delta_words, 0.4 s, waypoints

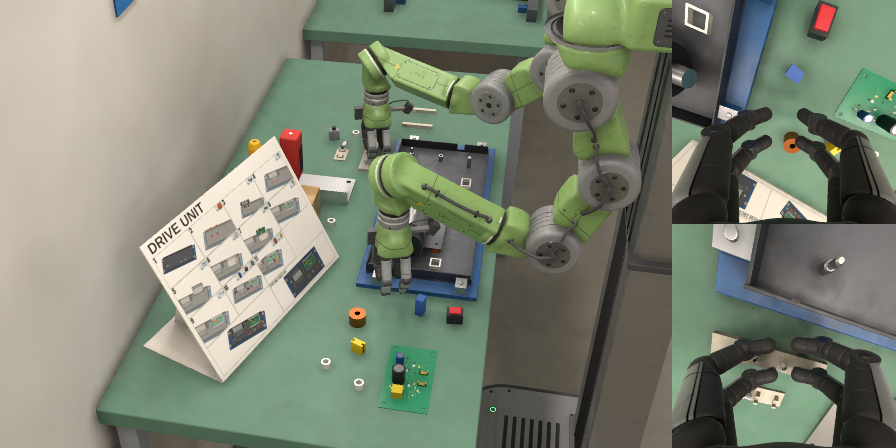R 78 1228 1898, 0 100 -1, 14 -1 -99, 14, tips 18 -15 130, 18 15 130, -18 15 131, -18 -15 131. L 88 1163 1335, -1 100 1, 15 1 -99, 27, tips 18 22 146, 18 -21 146, -18 -22 146, -18 22 146. Base. Camera 1246, -1 61 79, 100 2 0

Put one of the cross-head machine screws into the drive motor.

R down 5 tipaway 0 close 4t500504500i500498500m500497500r500503500 L right 0 open 1t500500500i500500500m500500500r500500500
